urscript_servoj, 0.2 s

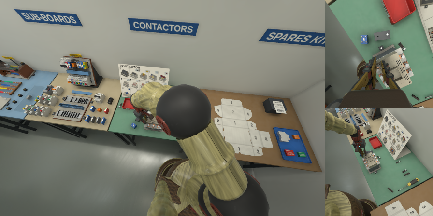R joints -63 14 36 93 0 37 -17, 276 482 132, 0 0 -100, 99 -16 0, 15. Torso joints 261. Camera 33 226 933, 43 20 -88, 43 -90 0
servoj([-1.1007, 0.2523, 0.6312, 1.6155, -0.0050, 0.6405, -0.3012])
rq_move(226)
set_torso([0.261])

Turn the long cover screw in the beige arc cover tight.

servoj([-1.1080, 0.2486, 0.6318, 1.6207, -0.0068, 0.6378, -0.8500])
